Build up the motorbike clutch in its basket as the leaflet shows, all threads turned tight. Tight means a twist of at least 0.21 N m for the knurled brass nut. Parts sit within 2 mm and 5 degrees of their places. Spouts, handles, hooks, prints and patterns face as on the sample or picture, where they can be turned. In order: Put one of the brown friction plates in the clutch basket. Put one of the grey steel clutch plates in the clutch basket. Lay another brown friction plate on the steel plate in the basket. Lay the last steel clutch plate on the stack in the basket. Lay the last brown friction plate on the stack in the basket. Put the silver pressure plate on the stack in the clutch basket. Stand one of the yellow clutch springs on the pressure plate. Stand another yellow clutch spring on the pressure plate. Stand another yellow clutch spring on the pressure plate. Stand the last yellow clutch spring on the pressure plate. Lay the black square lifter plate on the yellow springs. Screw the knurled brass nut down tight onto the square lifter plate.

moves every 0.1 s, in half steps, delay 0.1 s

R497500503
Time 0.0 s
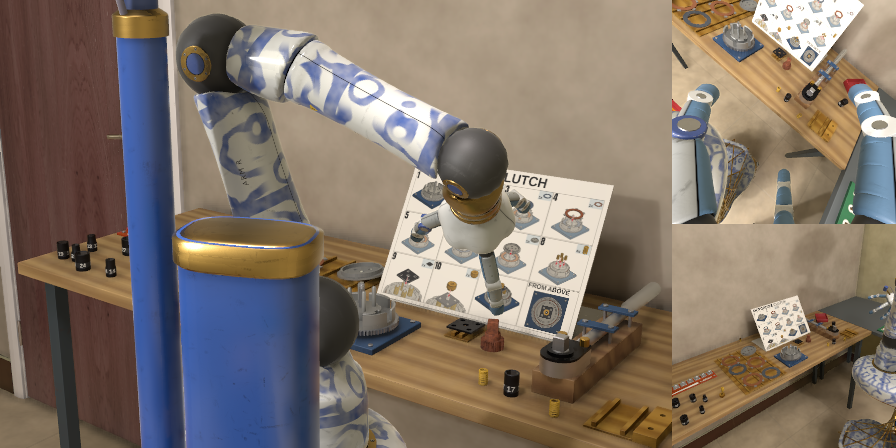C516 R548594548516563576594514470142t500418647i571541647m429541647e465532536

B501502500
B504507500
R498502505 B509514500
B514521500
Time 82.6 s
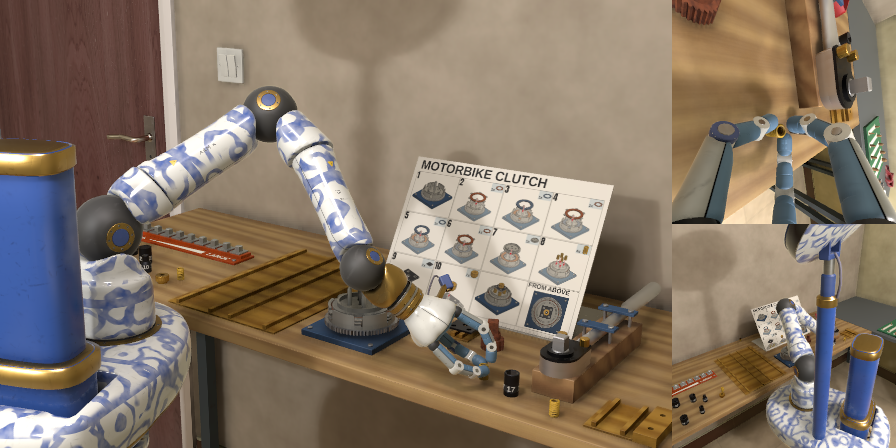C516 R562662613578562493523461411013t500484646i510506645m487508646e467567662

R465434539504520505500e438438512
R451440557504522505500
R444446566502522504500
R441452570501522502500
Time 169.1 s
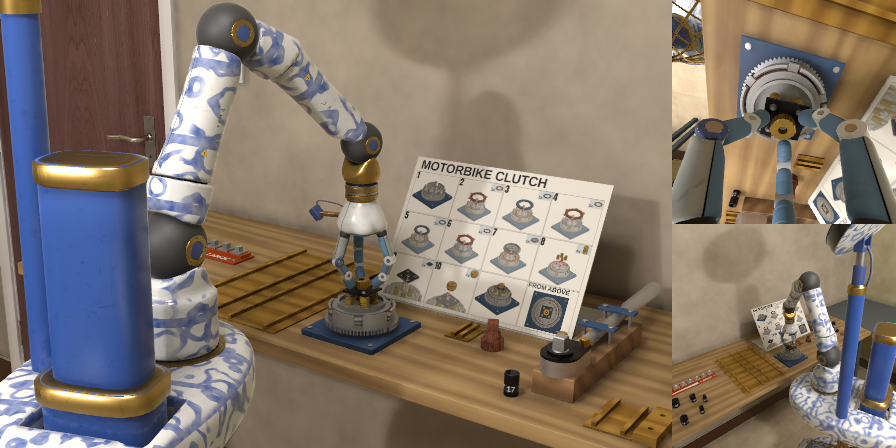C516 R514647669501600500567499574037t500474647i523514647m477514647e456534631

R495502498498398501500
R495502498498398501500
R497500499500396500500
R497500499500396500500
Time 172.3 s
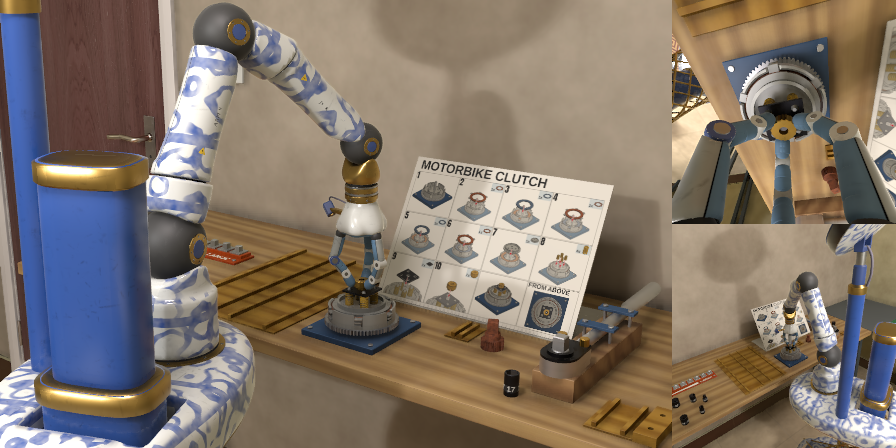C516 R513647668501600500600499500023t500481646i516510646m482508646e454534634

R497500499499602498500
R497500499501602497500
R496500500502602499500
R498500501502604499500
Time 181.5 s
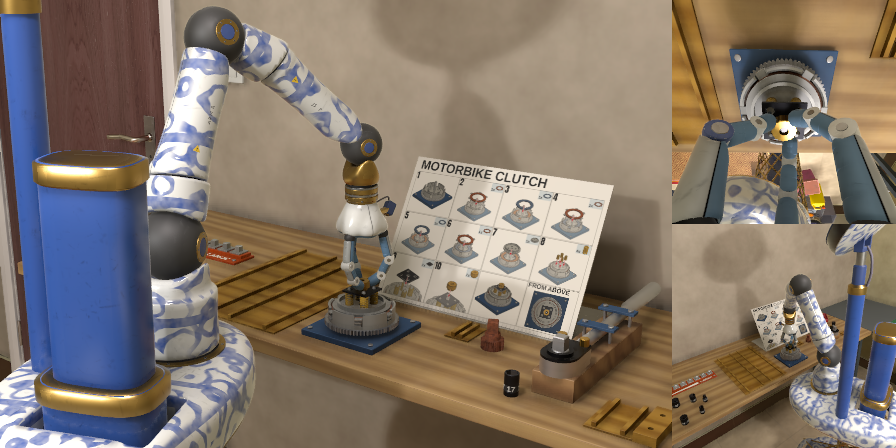C516 R514648669502600499541499409021t500482644i518504645m487515645e449536640

R496498500500526500500
R496498500500548500500i469499483m519471481
R496498500502566499500
R496498500502578499500i469500484m518469481
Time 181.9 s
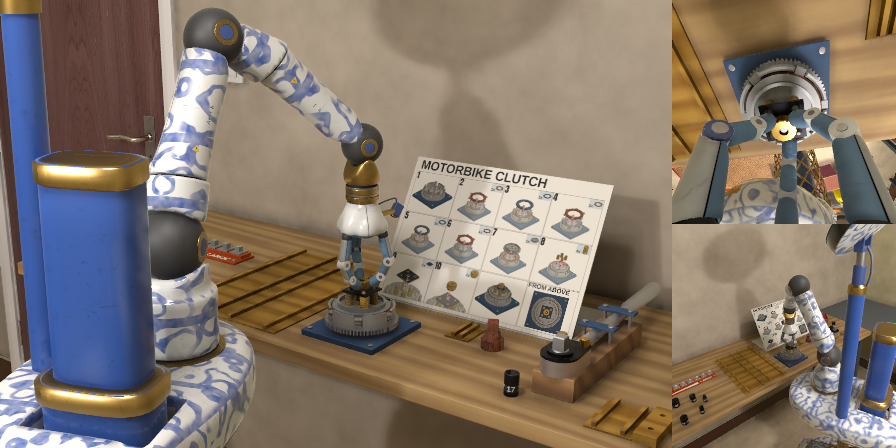C516 R514648668501600500509500400021t500482644i517505645m487515645e448537642

R496500500500580500500
R495500502500578500500t500520489i472497484m517468480
R495500502500572500500
R495500502501562497500
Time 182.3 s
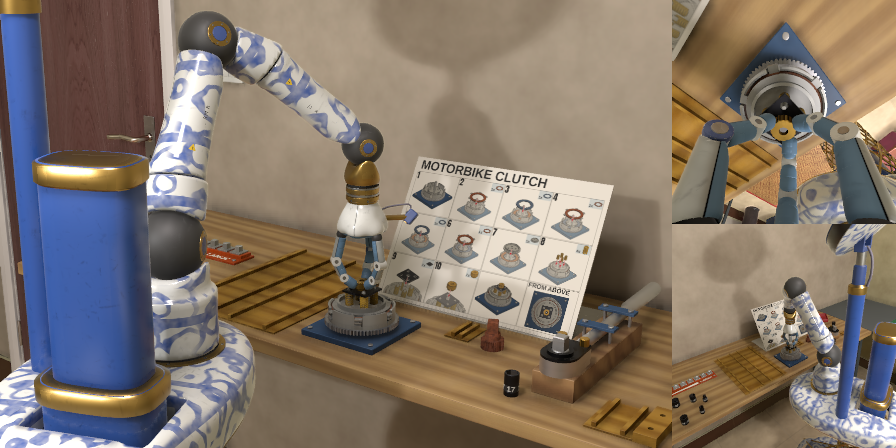C516 R514647668501600500454500411022t500481645i515511645m487515645e445539646

R496500502501538497500
R497500499500514500500
hold
Rt500519490i471493483m521475480
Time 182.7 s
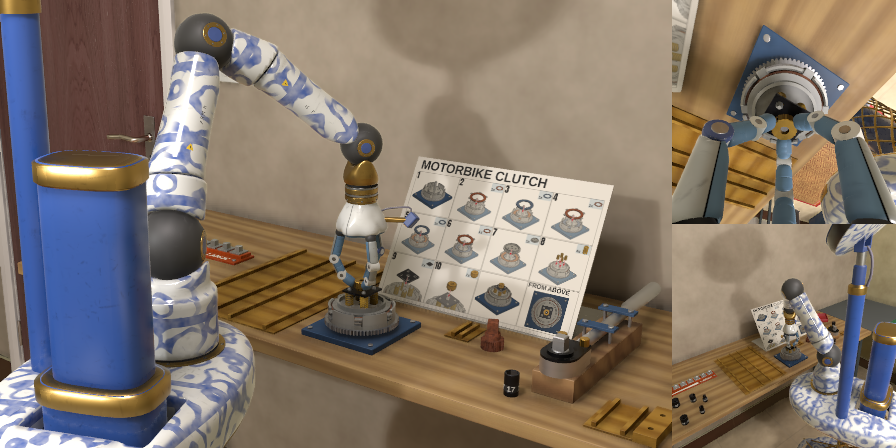C516 R513647668501600499441500419022t500481645i517510645m484510645e444539648

Rt500515493i479491489m520482486
Rt500505498i492498497m506493497
Rt500499500i500501500m499500500
Ri500502500
Rt500498500i500502500m498499500
Rt500498500i501502500m498499500
Rt500496500i502502500m497500500
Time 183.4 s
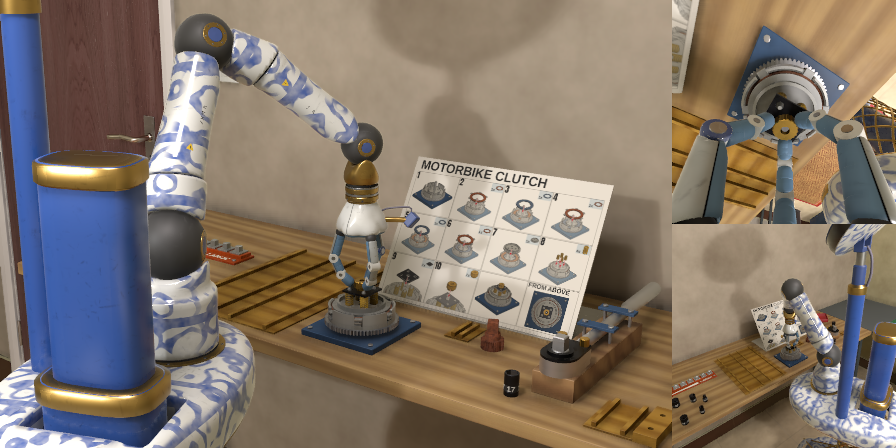C516 R514647669501600500440501420027t500479645i519512646m481512646e444539648

Rt500498499i502502499m497501499
Ri501501499m498501499
Rt500498501i502501500m498502500
R496498500t500497502i503500501m498501501
R496488500t500497502m498501501
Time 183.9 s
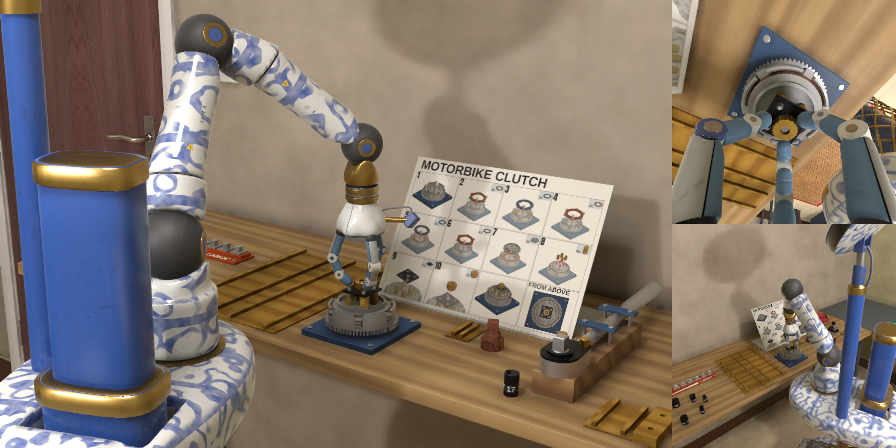C516 R514647669501600500440500420034t500475645i521514645m478513645e444539648

R494474496t500495501i505502501m496502501
R489452490t500490501i509505501m491505501
R483432486t500487500i511506500m489506500
R474426481t500491500i508505500
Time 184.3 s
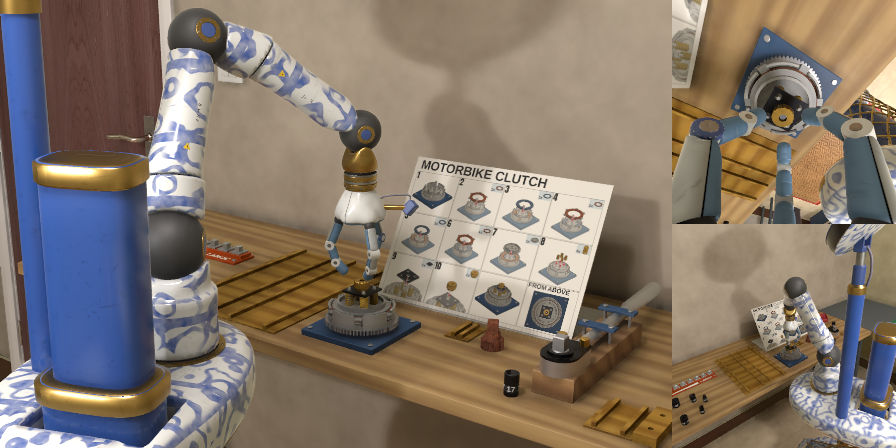C516 R513639668502600500440501420049t500467647i528516647m472516647e442537644

R471430480m495503500
R477446482
R484466488
R489484494
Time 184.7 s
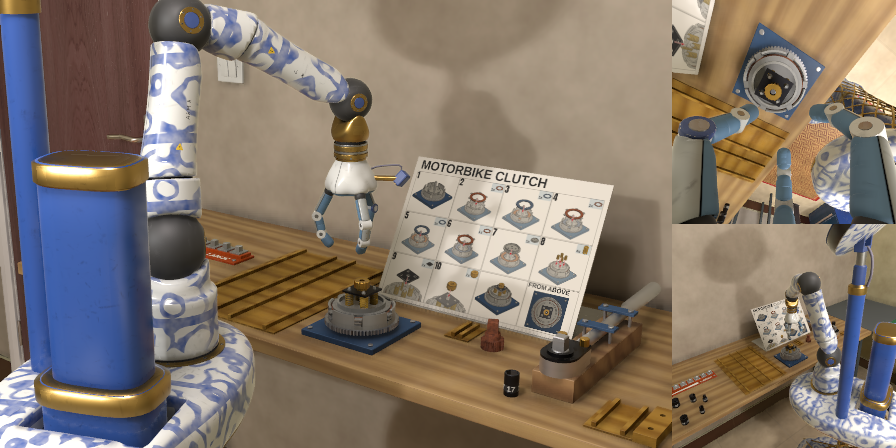C516 R508625664502600500440501420063t500460647i534520646m465520647e438530628

hold
hold
hold
hold
R492498497500500500500
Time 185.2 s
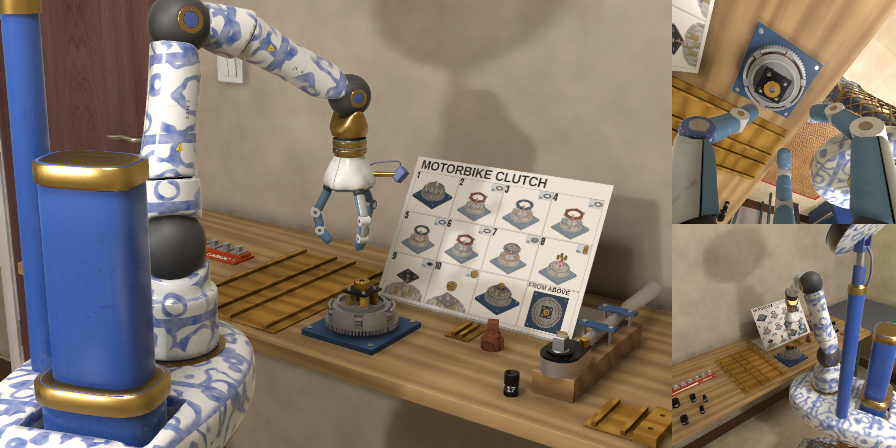C516 R508625664502600500440501420063t500460647i534520646m465520647e438530627

R491498495
R491498495
hold
R492498497
hold
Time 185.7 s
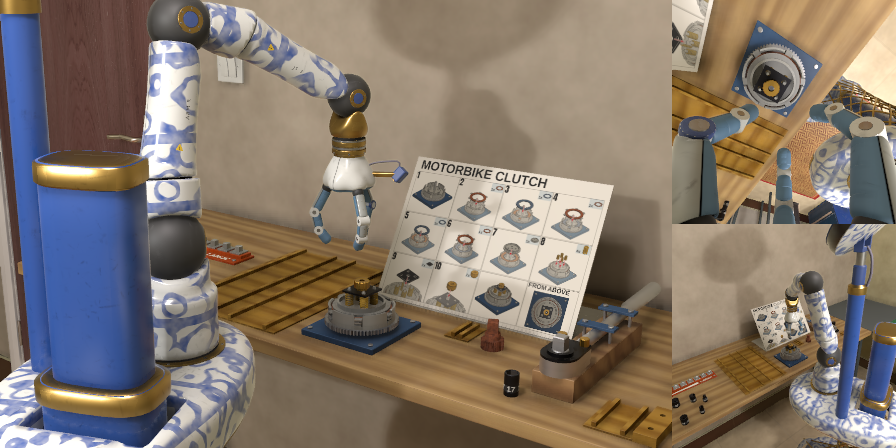C516 R508625664502600500440501420063t500460647i534520646m465520647e438530627

hold
hold
hold
hold
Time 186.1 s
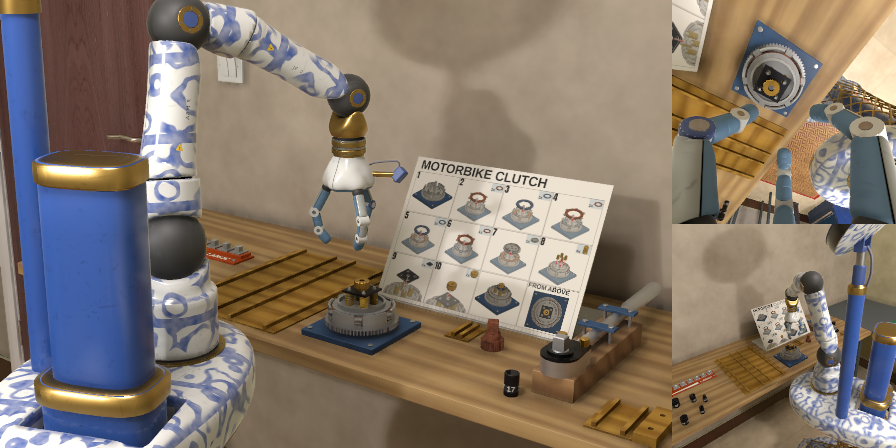C516 R508625664502600500440501420063t500460647i534520646m465520647e438530627

hold
hold
hold
hold
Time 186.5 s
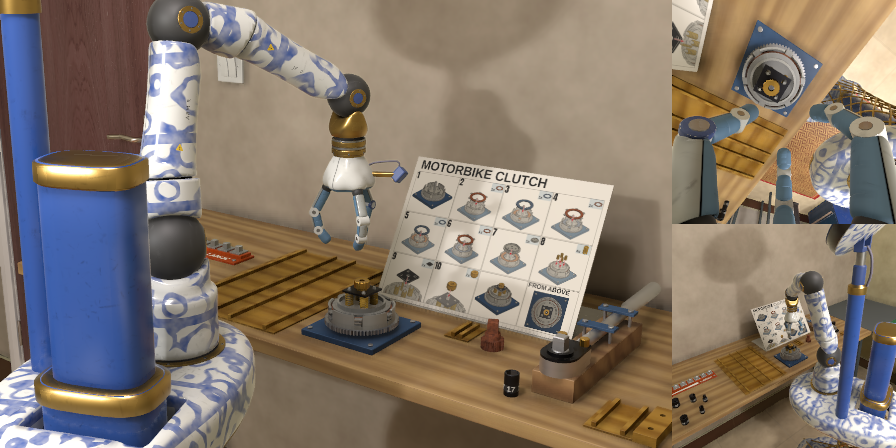C516 R508625664502600500440501420063t500460647i534520646m465520647e438530627

done
